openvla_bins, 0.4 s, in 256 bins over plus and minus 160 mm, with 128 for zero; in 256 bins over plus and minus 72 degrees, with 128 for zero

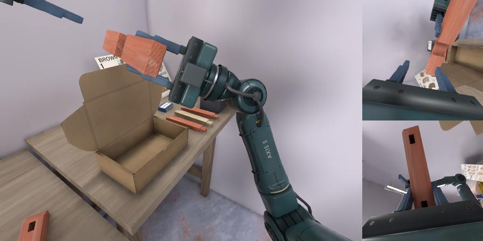R -72 -115 297, -93 -32 -18, -36 89 27, 44. L -161 -202 272, 59 -1 80, -36 89 28, 66. Base. Camera 468, 0 -86 -51

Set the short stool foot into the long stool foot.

128 128 128 128 128 128 79 128 128 128 128 128 128 153 125 132 129
